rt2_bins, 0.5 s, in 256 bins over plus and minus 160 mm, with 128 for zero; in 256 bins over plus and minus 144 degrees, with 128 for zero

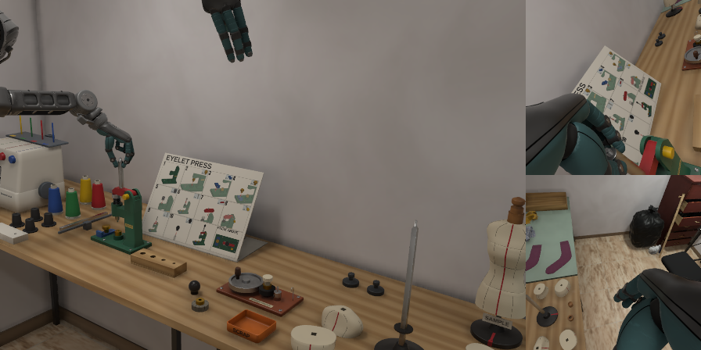R 578 12 726, 25 40 -88, 28 -90 -33, 96, tips 15 -12 123, 21 106 124, 4 106 125, -13 107 122. L 235 720 284, 2 0 -100, -99 -13 -2, 8, tips 16 -35 124, 24 -58 125, 7 -57 125, -11 -43 56. Base. Camera 543 -1082 784, 8 96 -28, 100 -8 3

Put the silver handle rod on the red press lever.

0 128 128 128 128 128 128 0 128 128 128 128 128 128 128 128 128 128 128 128 129 128 127 128 128 78 255 128 129 128 128 128 128 128 128 128 128 128 128 128 128 128
